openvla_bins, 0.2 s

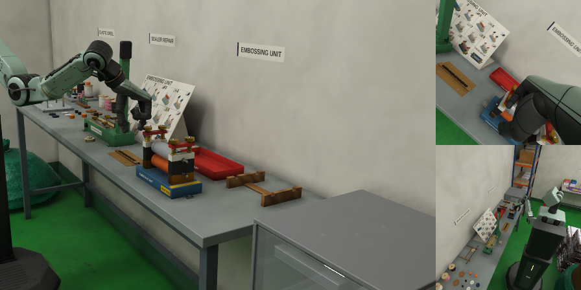R -271 -60 1512, -3 96 26, 77 -15 62, 20, tips 19 28 149, 20 81 149, 8 52 90, -14 49 79. Base. Camera 534, 3 -96 -26

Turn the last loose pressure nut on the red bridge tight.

133 124 141 128 128 128 47 128 128 128 128 128 128 128 128 128 128 128 128 128 128 128
